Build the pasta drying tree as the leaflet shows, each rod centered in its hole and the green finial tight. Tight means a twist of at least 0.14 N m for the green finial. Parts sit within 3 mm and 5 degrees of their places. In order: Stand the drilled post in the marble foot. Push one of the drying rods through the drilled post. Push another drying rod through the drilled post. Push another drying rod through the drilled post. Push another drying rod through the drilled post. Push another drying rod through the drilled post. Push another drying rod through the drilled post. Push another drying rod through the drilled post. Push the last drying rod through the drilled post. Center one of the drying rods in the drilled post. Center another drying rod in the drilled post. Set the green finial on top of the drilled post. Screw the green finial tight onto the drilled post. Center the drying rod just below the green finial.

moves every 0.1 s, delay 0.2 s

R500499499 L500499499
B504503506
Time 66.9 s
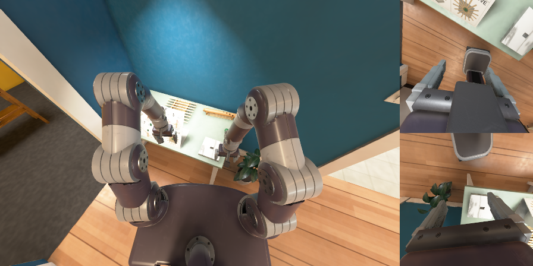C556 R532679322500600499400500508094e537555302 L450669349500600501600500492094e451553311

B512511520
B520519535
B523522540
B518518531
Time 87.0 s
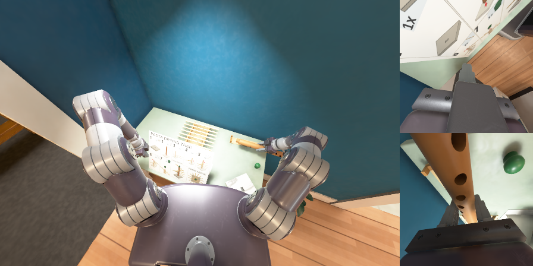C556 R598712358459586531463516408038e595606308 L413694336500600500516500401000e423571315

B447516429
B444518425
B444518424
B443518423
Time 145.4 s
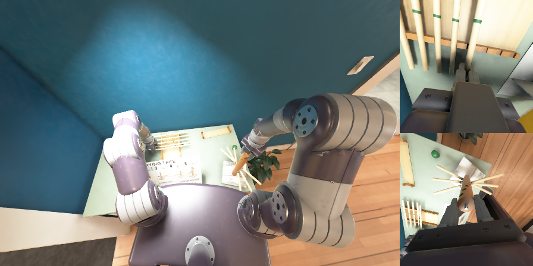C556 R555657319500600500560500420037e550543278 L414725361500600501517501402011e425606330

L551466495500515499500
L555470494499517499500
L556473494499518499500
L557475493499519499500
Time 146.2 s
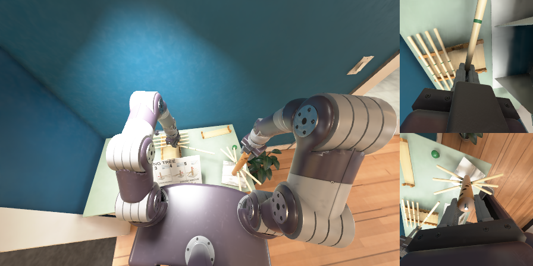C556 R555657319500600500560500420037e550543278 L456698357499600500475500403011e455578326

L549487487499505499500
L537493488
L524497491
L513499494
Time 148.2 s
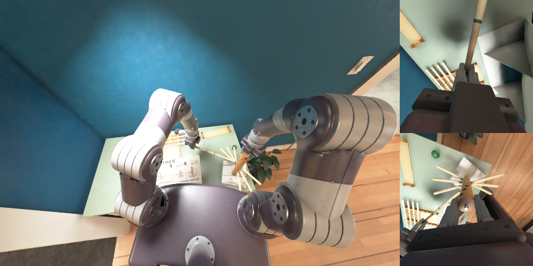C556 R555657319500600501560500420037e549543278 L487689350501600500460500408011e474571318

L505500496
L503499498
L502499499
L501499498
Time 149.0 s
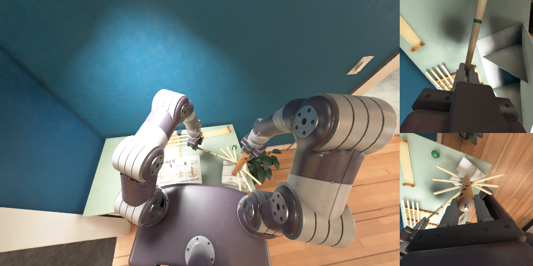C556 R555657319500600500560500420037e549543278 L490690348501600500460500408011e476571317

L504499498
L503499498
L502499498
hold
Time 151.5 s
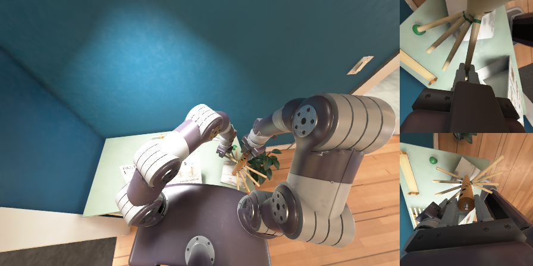C556 R555657319500600500545500411037e549543279 L532690336500600499444499417011e500577307

R498499498500514501500 L510499512501516499500
R498499498500510501500 L508499508501512499500
R498499498500506500500 L504499505501507499500
R498499498500500500500 L500499501501502500500
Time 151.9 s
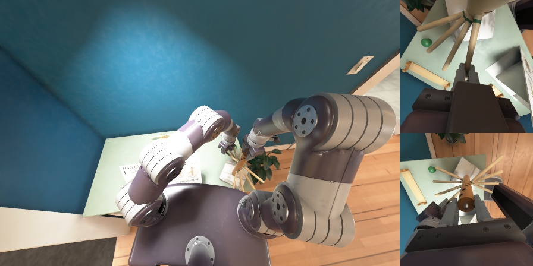C556 R555657319500600500522500403037e549543279 L536690341500600499426499432011e501581309

R498499498500496500500 L497498498501498500500
L497499498501498500500
L498499499
R499499499500498500500
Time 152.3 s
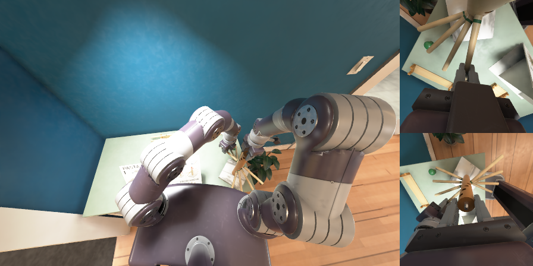C556 R555657319500600500519500402037e549543279 L537690342500600499424499435011e502581309

hold
hold
hold
hold
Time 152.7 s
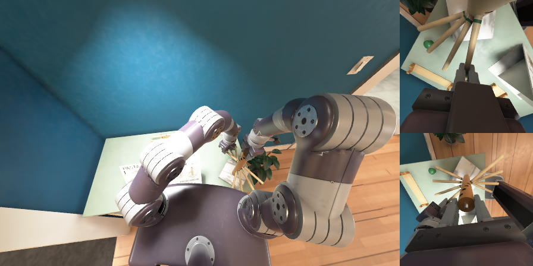C556 R555657319500600500520500402037e549543279 L537689341500600499425500434011e502581309

R498499499
hold
hold
R498499498500499500510 L499499499500500500512
hold
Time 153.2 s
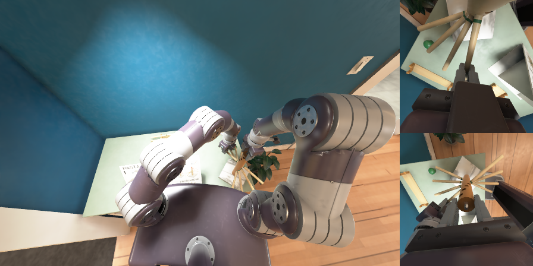C556 R555657319500600500520500402037e549543279 L537689341500600499425500434011e502581309

hold
hold
L499498499
L499489499
L497478500
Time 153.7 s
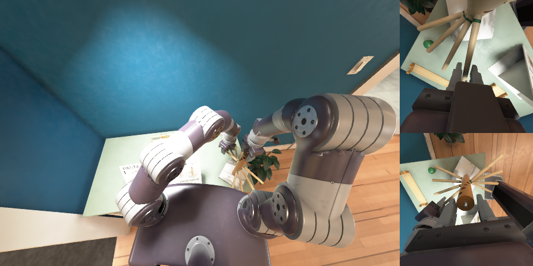C556 R554657318500600500521500402047e549543278 L537689341500600499425500434023e502581309

L488472502500498500500
R499499499500498500500 L477472504500495500500
R499499500500491500500 L462480508500491500500
R499499500500483500500 L449490512500488500500
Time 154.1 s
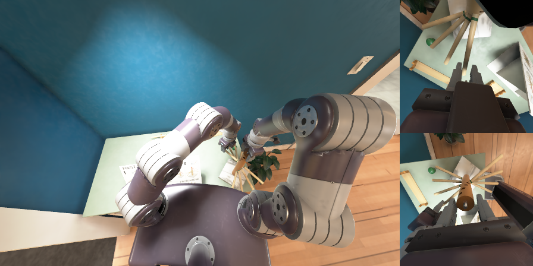C556 R554657318500600500521500402047e549543278 L534682342500600499426500433023e498575308

R499499500500475500500 L444501512500487501500
R499499501501471499500 L442509512500485501500
R499499500501475499500 L443513511500484501500
R499499499500480500500 L444514511500483501500
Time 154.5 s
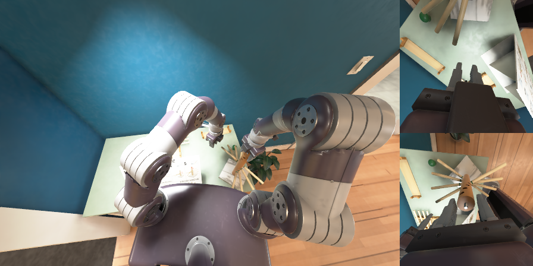C556 R555657319500600499545500411047e549543279 L515677347501600500438500421023e487567310

R499499499500489500500 L443515511500482501500
R499499499500497500500 L443516511500482501500
L443515511501482501500
L444515511501482501500
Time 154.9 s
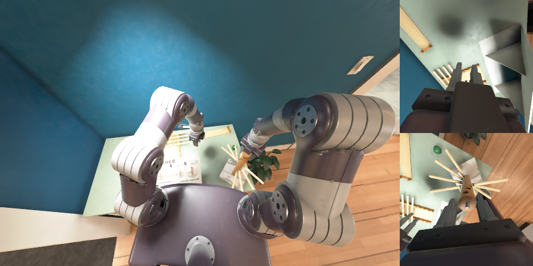C556 R555657319500600500569500427047e549543279 L493682352501600499457500410023e474568317

R500499499 L444515510500483501500
L444516511500483501500
L444516511501484501500
L444516511501486501500
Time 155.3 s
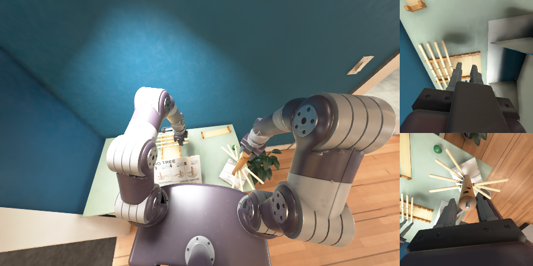C556 R555657319500600500570500428047e549543279 L466690358501600499486499401023e460573323

L444517511501487501500
L445519511500488501500
L446521511500492501500
L447523510501495501500
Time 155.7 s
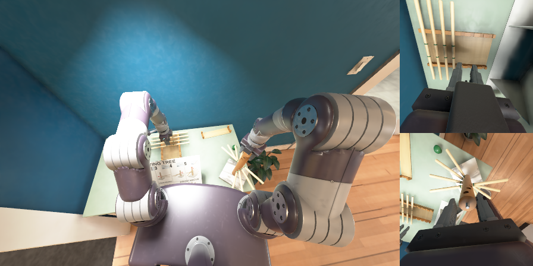C556 R555657319500600500569500428047e550543279 L441697364501600500509500400023e444580328

L451528509
L458531508
L473530505
L488526502
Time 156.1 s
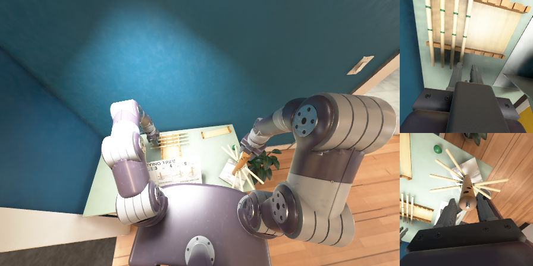C556 R555657319500600500569500428047e550543278 L418708369501600499518499402023e429594331

L498516500
L501507499
hold
hold
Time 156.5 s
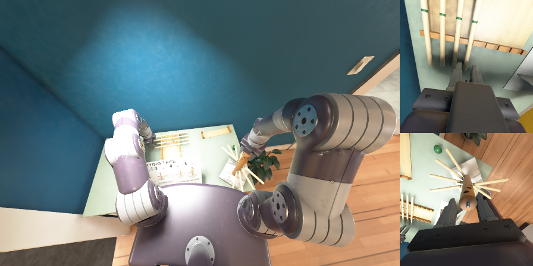C556 R555657319500600500569500428047e550543278 L411719370501600499518499402023e425605332

hold
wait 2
R502500499
hold
hold
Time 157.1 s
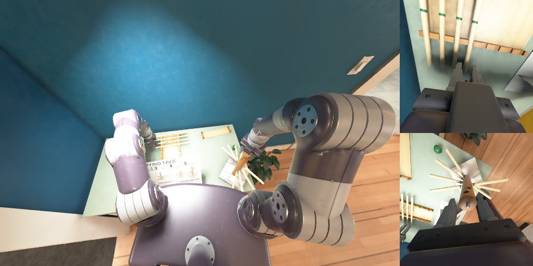C556 R555657319500600500569500428047e550543278 L411720370500600500517500402023e425606332

L501499500
R501499499
L501500499
L501511498
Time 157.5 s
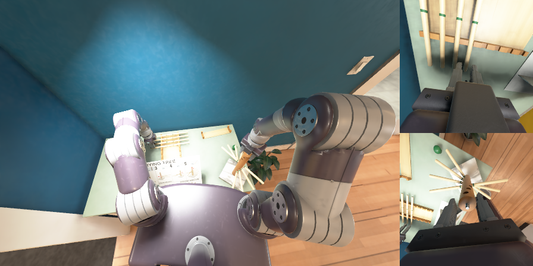C556 R555657319500600500569500428047e550543279 L411720371500600500517500402023e425606332

R502500498 L501522498
L500524499
L500521499
L501513499
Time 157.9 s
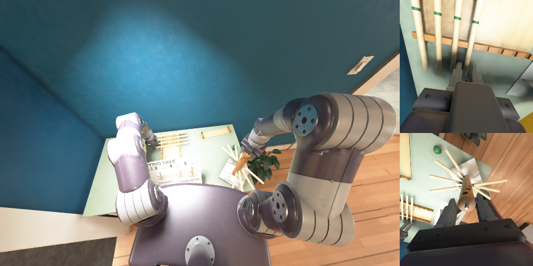C556 R555657319500600500569500428047e550543279 L411725370500600500517500402023e425611332

L501504499
L500500499
hold
hold
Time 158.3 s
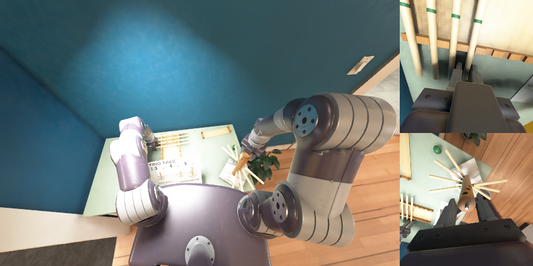C556 R556657319500600500569500428047e550543278 L411732370500600500517500402023e425617332

R500499499
R500499499500500500460 L501499499500500500477
R501499499500500500460
R501499499500500500463
hold
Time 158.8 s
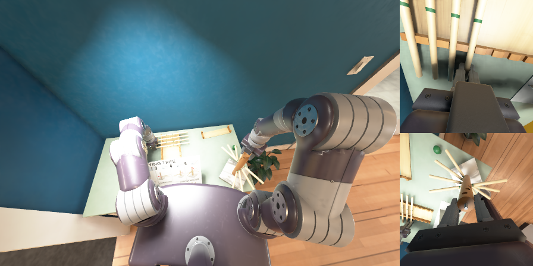C556 R555657319500600500569500428037e550543279 L411732370500600500517500402011e425617332

L500497500
L500488499
L502478499
L510468497500501500500
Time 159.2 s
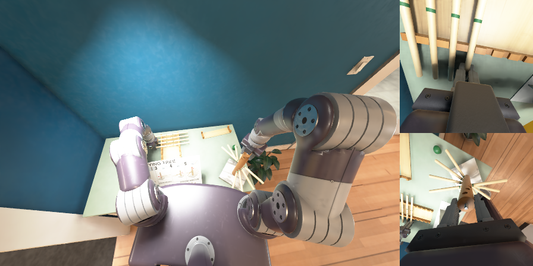C556 R555657319500600500569500428037e550543279 L411732370500600500517500402011e425617332

L520462495500503500500
L532462492499507500500
L542463490499511500500
L547466489499514500500
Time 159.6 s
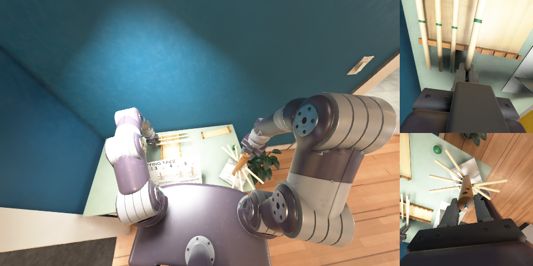C556 R556657319500600500569500428037e550543279 L415719369500600501515501401011e428603332

L549469488499516499500
L550471488499517499500
L551472488499517499500
L551474487499517499500
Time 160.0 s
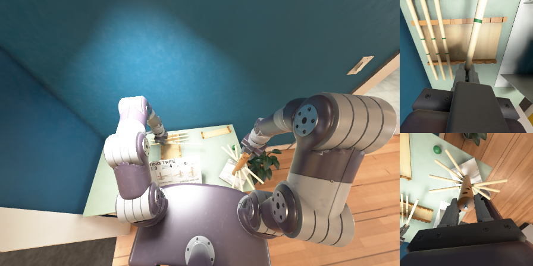C556 R555657319500600500569500428037e550543279 L438703364499600501492500400011e441587330

L552474487500516499500
L552474487500514498500
L551476486499512498500
L550479485499507499500
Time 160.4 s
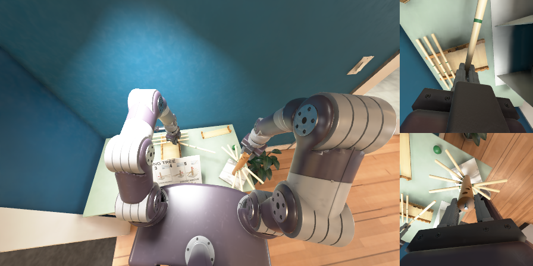C556 R555657319500600500569500428037e550543279 L457692360499600501470501404011e456575324

L548483485499503499500
L539489487
L528495489
L515498493
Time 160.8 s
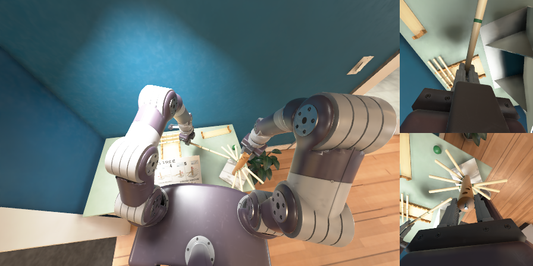C556 R555657319500600500569500428037e550543279 L481683353500600500459500409011e468567317

L507499496
L503499498
hold
hold
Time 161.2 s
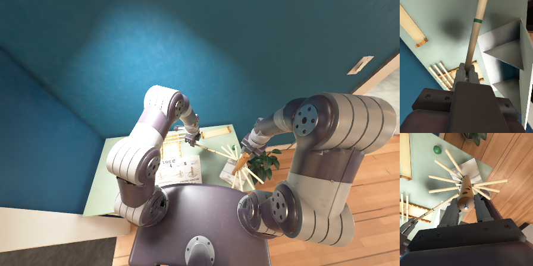C556 R555657319500600500569500428037e550543279 L487682350501600500459500409011e473566315

L500500499
hold
hold
hold
hold
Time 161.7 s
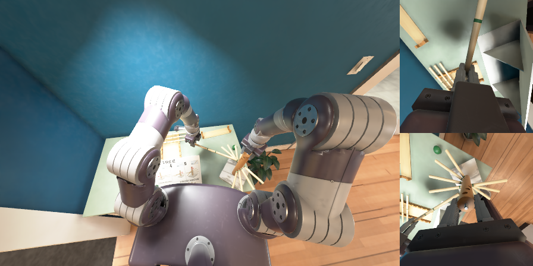C556 R555657319500600500569500428037e550543279 L488682350501600500459500409011e473567315

L499499499
R499499499
L499499499
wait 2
L503499498
L505500498
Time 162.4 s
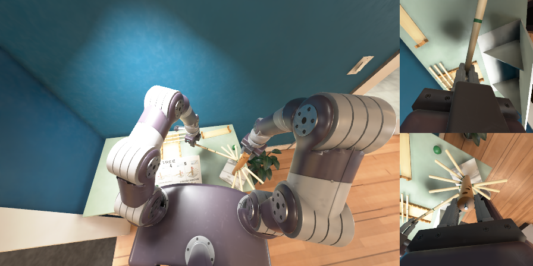C556 R555657319500600500569500428037e550543279 L488682350501600500459500409011e473566315

L506500498
L505499497
L503499497
R499499498 L502499498
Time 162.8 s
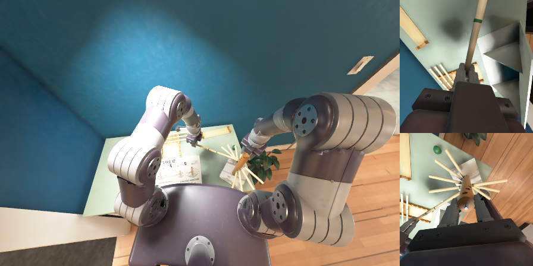C556 R555657319500600500569500428037e550543279 L490683350501600500459500409011e474567315

L501499498
L501499498
hold
L502499499
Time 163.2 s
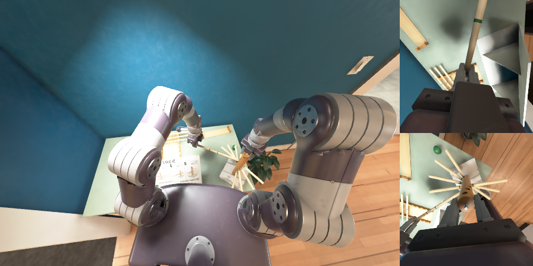C556 R555657319500600500569500428037e549543279 L491682349501600500459500409011e475567314

L503500498
L504500497
L503499497
L502499498
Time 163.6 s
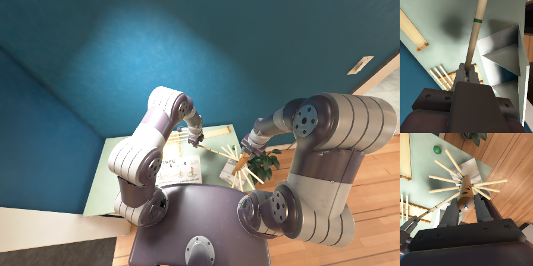C556 R555657319500600500569500428037e549543279 L492683349501600500459500409011e475567314

hold
hold
hold
L508499494
L518499489
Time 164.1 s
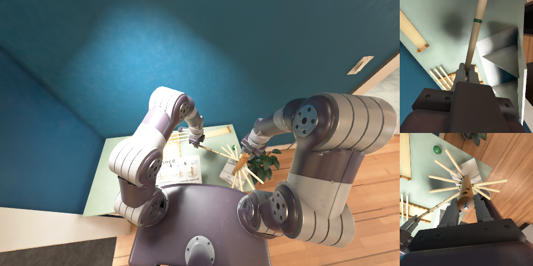C556 R555657319500600500569500428037e549543279 L493683348501600500459500409011e476567314

L528499486
L534499484500500500500
L538499482
L539499481
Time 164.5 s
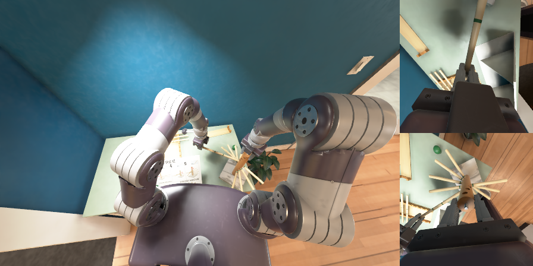C556 R555657319500600500569500428037e550543279 L500683344501600500459500409011e481567312

L540500481
L540500481
L533499484
L525499488
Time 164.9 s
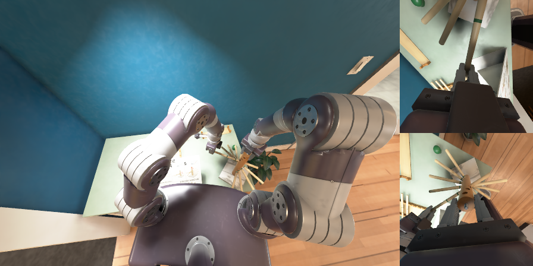C556 R555657319500600500569500428037e549543279 L516682338500600500460500409011e491568306

R499499499500503499500 L515500495500503499500
R499499499500505499500 L506499502500505499500
R499499499500507500500 L502499505500507500500
R499499499500509500500 L502499507500508500500
